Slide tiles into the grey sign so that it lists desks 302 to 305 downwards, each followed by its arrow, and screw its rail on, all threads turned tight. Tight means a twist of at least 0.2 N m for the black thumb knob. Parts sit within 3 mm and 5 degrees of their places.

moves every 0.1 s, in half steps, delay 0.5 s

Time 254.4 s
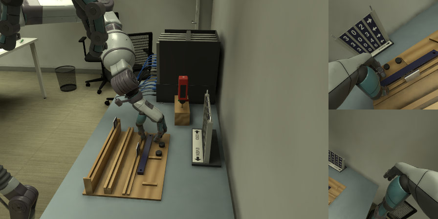C529 R461526346500600500600500493119t521486652i530630654m506630655e334469288 L485658476491600501401491509032t521468653i530416655m505416655e423542570

Li500505500m500505500
L500502500501500498500t500501500i500505500m500505500
Lt500501500i500505500m500505500
Li500505500m500506500
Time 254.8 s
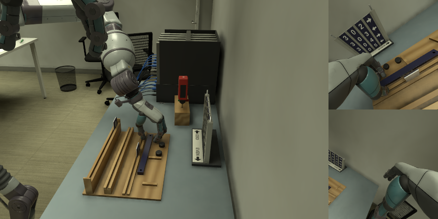C529 R461526346500600500600500493119t521486652i530630654m506630655e334468288 L484658476491600501401491509031t521468653i530416655m505417655e424542570

Li500505500m500506500
Li500505500m500506500
Li500505500m500506500
Li500506500m501501499
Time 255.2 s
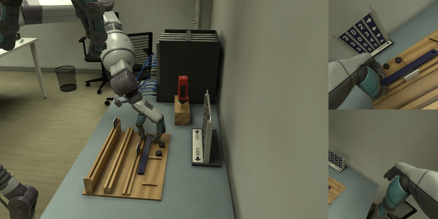C529 R460526346500600500600500493119t521486652i530630654m506630655e334468288 L484658476491600501401491508025t521467653i530422655m505423655e424542570

Lt500495499i500502499m501501499
Lt501491498i500503498m501502498
Lt501488498i500504498m500503499
Lt501490498
